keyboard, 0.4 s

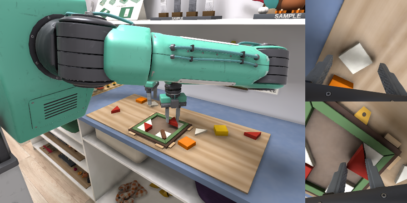R 81 429 755, 0 100 0, 99 0 12, 35. L -10 439 1014, 0 100 0, -34 0 -94, 86. Base. Camera 484, -1 41 91, 100 2 0

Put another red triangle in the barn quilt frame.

R> d4 f14 x9
